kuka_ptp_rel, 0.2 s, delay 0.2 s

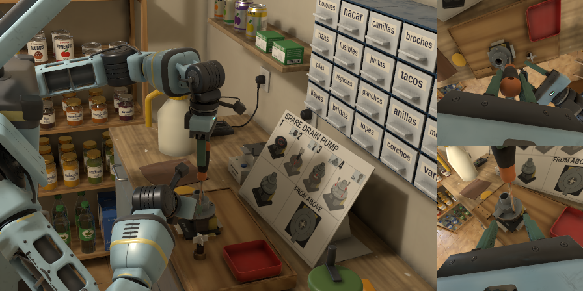R joints 40 43 -46 129 -138 54 16, 426 -76 156, 55 65 -53, 76 -65 0, 55. L joints 106 1 -85 67 -83 98 -142, 477 -41 269, 0 0 -100, -49 -87 0, 33. Torso joints 518. Base. Camera 79 -1225 877, 32 85 -42, 94 -33 3

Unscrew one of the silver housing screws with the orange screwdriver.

L: PTP_REL {A1 0.23, A2 0.33, A3 -0.45, A4 0.29, A5 0.39, A6 -0.45, A7 18.43}
L: GRIP(0.0)
